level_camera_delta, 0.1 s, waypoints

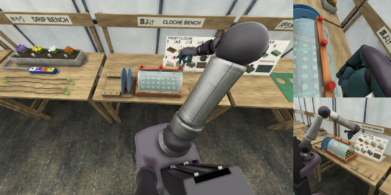R 233 511 582, -18 98 11, -82 -21 53, 0, tips 21 44 80, 17 48 125, 6 44 74, -10 40 67, -22 38 60. Base. Camera 787, 0 86 51, 100 0 0

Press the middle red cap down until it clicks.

R445495502500501500500t502501501i500500500m500500500r500500500l500501501 B500500500
